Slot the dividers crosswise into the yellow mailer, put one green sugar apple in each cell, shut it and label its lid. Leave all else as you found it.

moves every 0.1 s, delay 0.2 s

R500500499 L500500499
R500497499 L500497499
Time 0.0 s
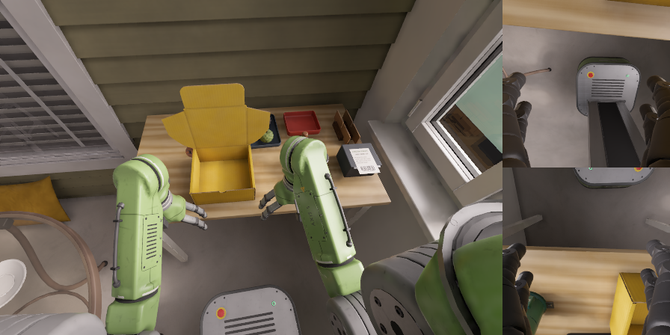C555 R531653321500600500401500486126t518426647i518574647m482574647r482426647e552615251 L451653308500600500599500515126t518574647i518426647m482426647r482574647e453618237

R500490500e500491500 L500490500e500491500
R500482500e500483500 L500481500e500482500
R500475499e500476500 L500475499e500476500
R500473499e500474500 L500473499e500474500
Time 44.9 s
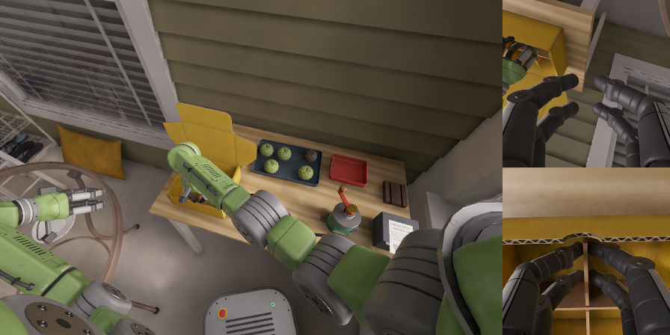C555 R456692350500600500405500531002t518491646i518509647m482509647r482491647e509613296 L384649326531576557405526516016t518515646i518484646m482484647r482516647e427629254

R501496499t500495500i500506500m500506500r500494500 L458500480488484507500
R501479500r500495500 L457499481488485507500
R501462499 L457500481488485506500
R501452499 L457499481488484506500
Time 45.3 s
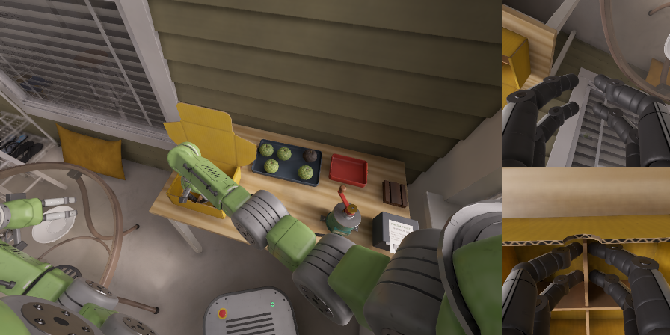C555 R456691350500600500405500530009t518487646i518512646m482513646r482487646e510613296 L365650318512586549402519491016t518515646i518484646m482484647r482516647e420626256

R505453498499501500500t500496500i500504500m500504500r500496500 L458500480488484507500
R524467499500504499500t500491500i500509500m500509500r500491500 L457499481488484507500
R544485500501506499500t500486500i500514500m500514500r500486500 L460500483489485507500
R557495500501508499500t500484500i500517500m500517500r500483500 L475499489493490505500
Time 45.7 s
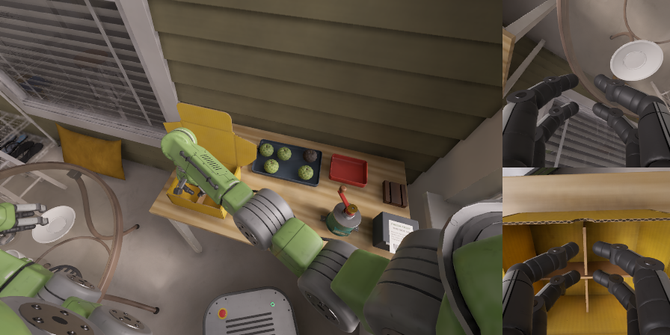C555 R459672350500600501405499533021t518481646i518518646m482518646r482482646e513608294 L344651309494594532407506465016t518515646i518484646m482484647r482516647e412622259

R559496500501508499500t500483500i500518500m500518500r500482500
R559497500502508499500t500488501
R558500499502507499500 L502499499
R558503499501508499500
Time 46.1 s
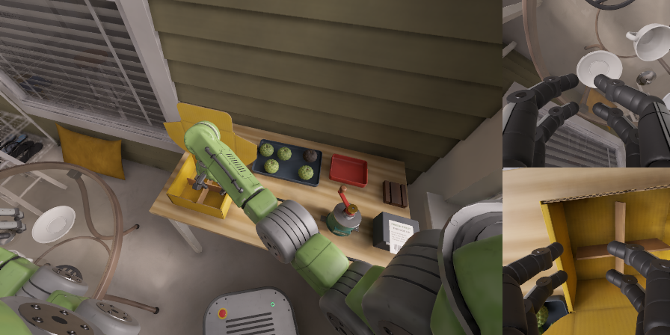C555 R479670350501600503409499541057t518463646i518536646m482536647r482464647e528613286 L337650306488596526410500456016t518515646i518484646m482484647r482516647e409621260

R557505500500508499500
R557507501501510499500
R557508502501512498500
R557509502501514498500
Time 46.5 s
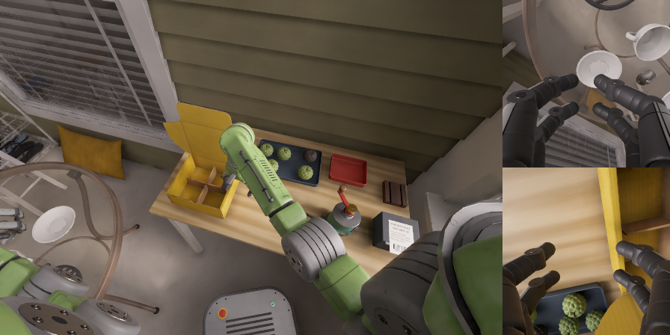C555 R505672351501600505415498553065t518459647i518540646m482540646r482460646e539616279 L337651306488596526410500457016t518515646i518484646m482484647r482516647e409621260

R553507503501514499500
R534505501501509499500
R514501500
hold
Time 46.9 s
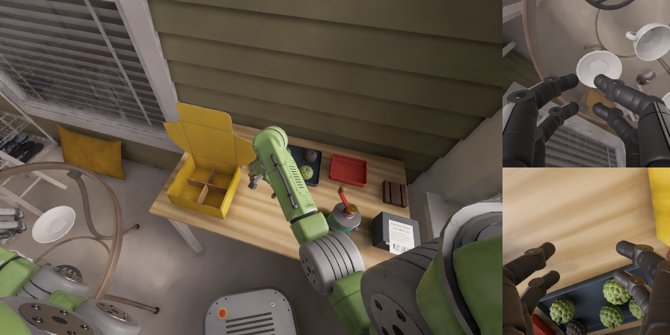C555 R523675352503600506425499566065t518459647i518540646m482541646r482460646e545618275 L337650306487596526410500457016t518515646i518484646m482484647r482516647e409621260

hold
hold
hold
R501500499 B503501496
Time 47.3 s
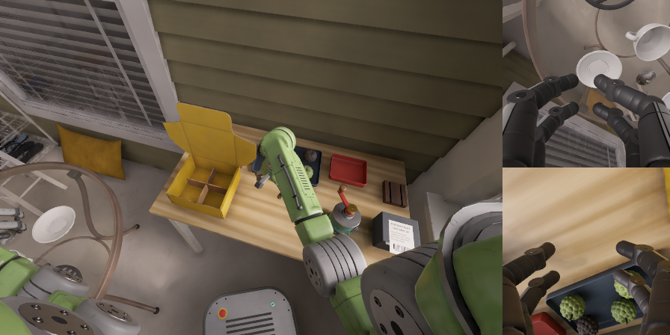C555 R525675352504600506426499567065t518459647i518540646m482541646r482460646e545618275 L337651306487596526410500457016t518515646i518484646m482484647r482516647e409621260

B511505485
B523510469
B535514454
B545518441
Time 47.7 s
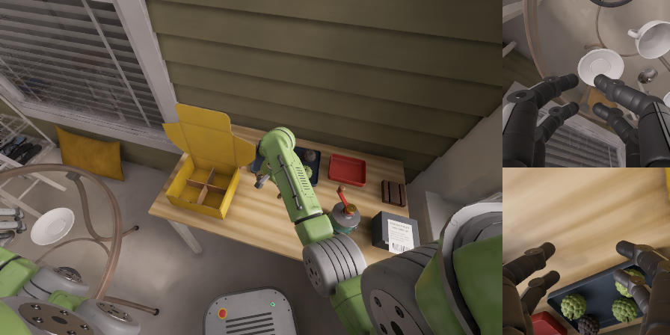C555 R524674353504600506426499567065t518459647i518540646m482541646r482460646e544618278 L336650307487596526410500457016t518515646i518484646m482484647r482516647e407621265

B552520432
B556521427
B555520428
B551519432
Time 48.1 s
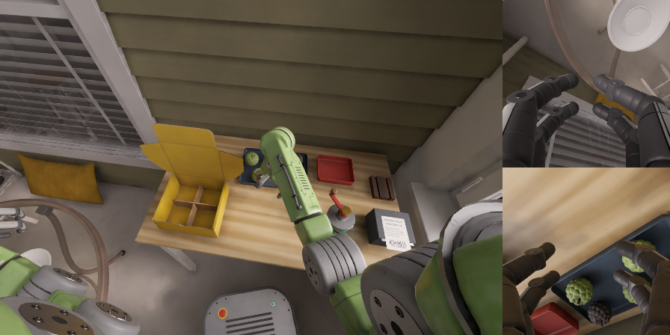C555 R525675352505600506426499567065t518459647i518540646m482541646r482460646e546618275 L337651306488596526410500457016t518515646i518484646m482484647r482516647e410621260

B544517440
B535514452
B524510467
B512505484
